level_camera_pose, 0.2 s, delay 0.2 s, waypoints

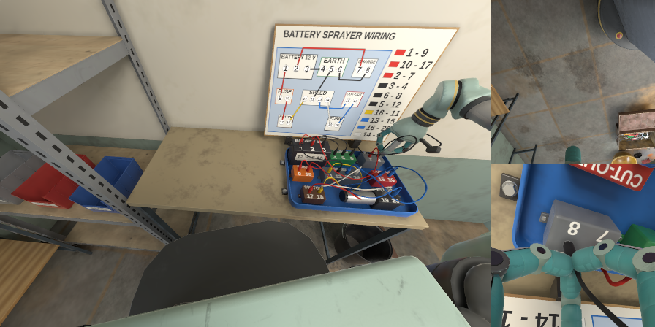R 522 454 437, -16 99 6, -95 -17 25, 1, tips 0 -9 131, 9 2 133, -8 2 133. L -411 209 51, 0 100 0, 99 0 17, 142, tips 0 82 147, 71 -41 147, -71 -41 147. Base. Head -10 50. Camera 534, 0 77 64, 100 0 0
R630613359484599506405483525001t500500500i500500500m500500500 L397552263500600500599500517142t500500500i500500500m500500500 B500500500 E500500

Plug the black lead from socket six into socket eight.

R631613359485599505404484525000t500502499i489496493m510496493 L398552263500600500598500517142
